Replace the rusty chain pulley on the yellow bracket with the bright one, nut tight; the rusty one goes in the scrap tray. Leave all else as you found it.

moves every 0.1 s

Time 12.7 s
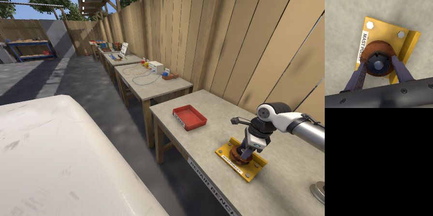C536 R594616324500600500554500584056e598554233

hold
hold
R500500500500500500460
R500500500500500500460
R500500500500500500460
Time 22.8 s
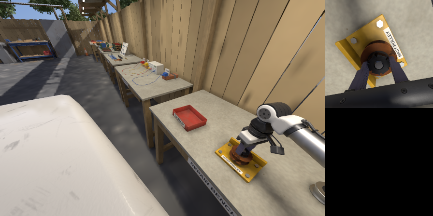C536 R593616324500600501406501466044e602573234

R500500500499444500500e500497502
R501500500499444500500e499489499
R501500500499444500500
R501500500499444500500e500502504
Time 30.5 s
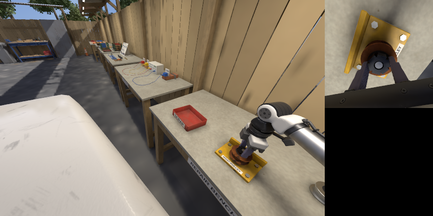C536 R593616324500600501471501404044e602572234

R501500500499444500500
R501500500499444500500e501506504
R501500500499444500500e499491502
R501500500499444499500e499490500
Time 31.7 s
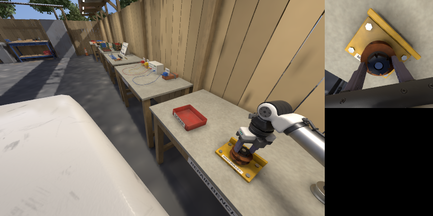C536 R594615324500600500600500491056e602574235

R500500500500519500500
R500500500500538500500e499493500
R500500500500550499500
R500500500500554499500e499491498
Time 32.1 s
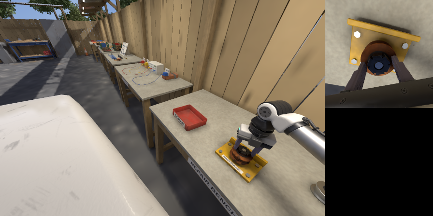C536 R594615324500600500579500438056e602572235

R500500500500555500500
R500500500500556500500e499490498
R500500500500556500500e498487497
R500500500500556499500
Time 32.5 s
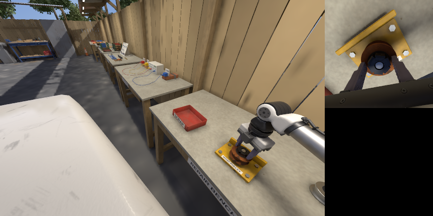C536 R594616324500600500509500400056e601568234

R500500499500556499500e498490498
R500500500501556500500e497487498
R500500500501555500500
R500500500500555500500e497487499
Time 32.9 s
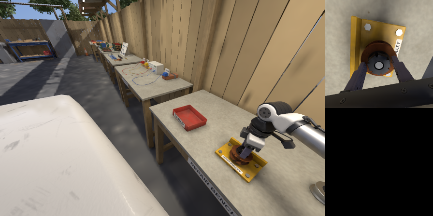C536 R593616324500600500433500426056e600564233

R500500500500556500500
R500500500500556500500e496485500
R500500500500556500500
R500499500500556499500e495484500
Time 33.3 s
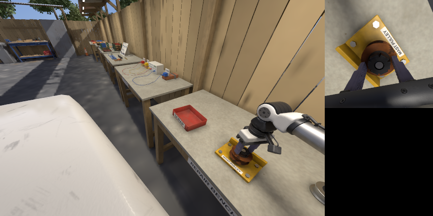C536 R594616324500600500400500499056e599558233

R500500500500555500500
R500500500500555500500e500500500
R500500500500556500500
R500500500500556500500e500501500
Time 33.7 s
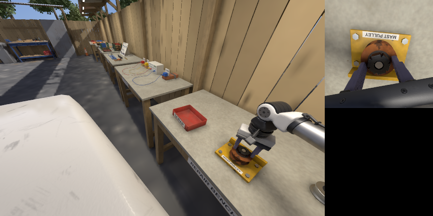C536 R594615324500600500431500573056e598555233

R500500500500556499500e500501500
R500500500500556499500
R500500500500555500500e501502500
R500500500501555500500
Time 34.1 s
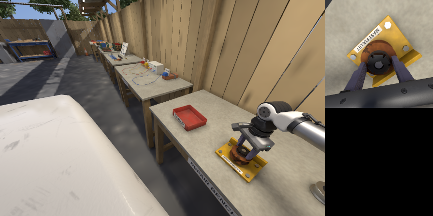C536 R594615324500600500506500600056e598555233

R500500500501553500500
R500500500500547499500e501503500
R500500500500529500500
hold
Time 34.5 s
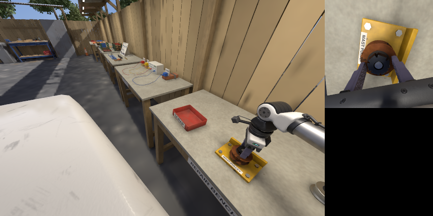C536 R594616324500600500557500582056e598556233

Re501503500
R499499500500500500460
R500500500500500500460
R500500500500500499460
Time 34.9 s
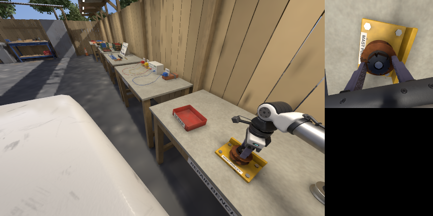C536 R594616324500600500558500582055e599557233

hold
R500500500500499500460
R500500500500499500490
R500500500500500500490
R500500500500500501490
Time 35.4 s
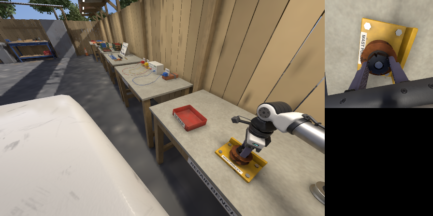C536 R594616324500600500557500582044e599557233

hold
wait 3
R500500500500480500500
R500500500500460501500
R500500500499450501500e504514502
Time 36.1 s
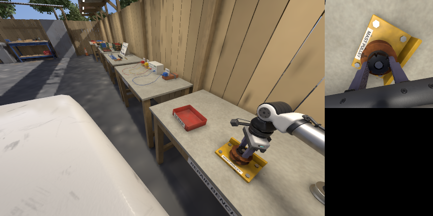C536 R594616324500600500523499597044e599560233

R500500500499446501500
R500500500499444501500e503512502
R500500500499444501500
R500500500499445500500e502509503
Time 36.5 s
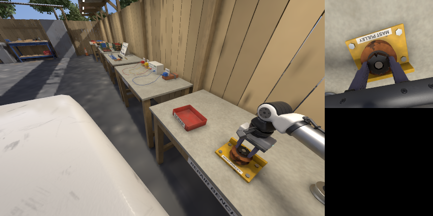C536 R594615324500600501445499583044e601565233

R500500500499445500500
R500500500499444500500
R500500500499444500500e502510503
R500500500499444500500
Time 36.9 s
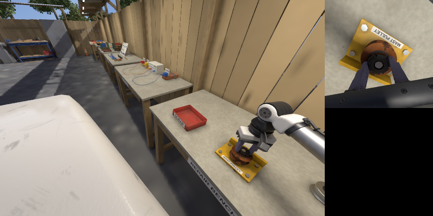C536 R593615324500600501401500517044e602570234

R500500500499444500500e501506504
R500500500499444500500
R500500500499444500500e501504502
R501500500499444500500e499491501
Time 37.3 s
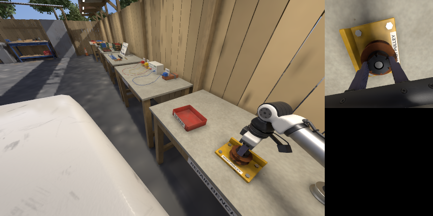C536 R593616324500600501421500439044e602574234

R501500500499444499500e499492500
R501500500499444499500
R501500500499444499500e501506503
R501500500499445499500e499493502
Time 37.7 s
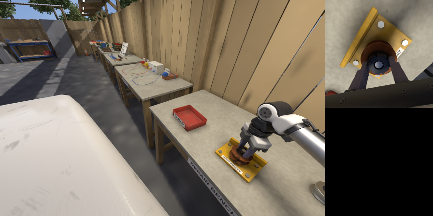C536 R593615324500600501491501400044e602574235

R501500500499445499500e498487500
R501500500499444500500
R501500500499444500500e501504502
R501500501500444499500
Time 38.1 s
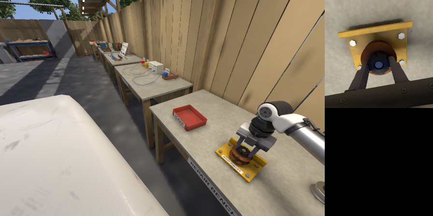C536 R593615323500600500567501425044e602573234

R501500501500445500500e501506503
R501500501500447500500
R501500501500453500512
R500500501500471500500
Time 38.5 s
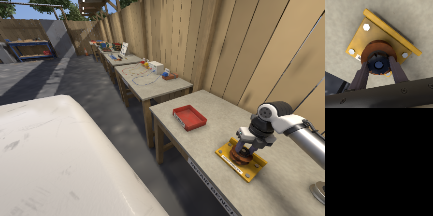C536 R593615323500600500599500487044e603577235

hold
R500500501500498500500
hold
R500500500
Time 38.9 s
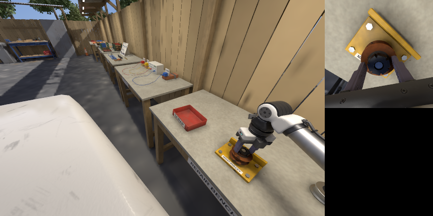C536 R593615324500600500600500492056e603577236

R500500500500504500500e499494499
R500500500500520499500
R500500500500538499500e499489498
R500499500500549500500e497475496
